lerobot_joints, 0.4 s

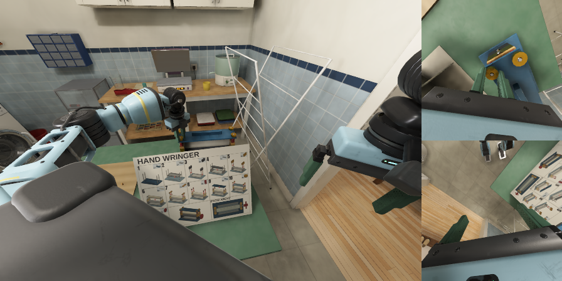R joints 102 29 -62 116 -76 115 -90, 346 -116 1193, 0 0 -100, 0 100 0, 110. L joints 89 54 -78 75 -98 91 100, 528 423 998, -1 1 -100, 98 -19 -1, 25. Torso joints 504. Base. Head 27 40. Camera 107 38 1439, 68 35 -64, 45 -89 0
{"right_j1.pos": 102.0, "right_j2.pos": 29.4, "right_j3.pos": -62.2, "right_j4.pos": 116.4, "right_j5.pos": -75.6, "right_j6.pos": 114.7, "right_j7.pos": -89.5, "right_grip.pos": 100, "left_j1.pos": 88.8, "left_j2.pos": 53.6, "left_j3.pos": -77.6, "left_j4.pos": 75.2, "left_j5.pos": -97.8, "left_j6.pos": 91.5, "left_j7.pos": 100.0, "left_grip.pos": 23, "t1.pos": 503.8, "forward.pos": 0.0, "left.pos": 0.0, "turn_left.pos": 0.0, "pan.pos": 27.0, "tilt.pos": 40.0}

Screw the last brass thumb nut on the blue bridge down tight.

{"right_j1.pos": 102.0, "right_j2.pos": 29.3, "right_j3.pos": -62.2, "right_j4.pos": 116.1, "right_j5.pos": -75.7, "right_j6.pos": 114.7, "right_j7.pos": -89.7, "right_grip.pos": 100, "left_j1.pos": 90.7, "left_j2.pos": 53.3, "left_j3.pos": -80.7, "left_j4.pos": 74.2, "left_j5.pos": -96.5, "left_j6.pos": 90.5, "left_j7.pos": 51.0, "left_grip.pos": 16, "t1.pos": 503.6, "forward.pos": 0.1, "left.pos": 0.0, "turn_left.pos": 0.0, "pan.pos": 27.0, "tilt.pos": 39.9}
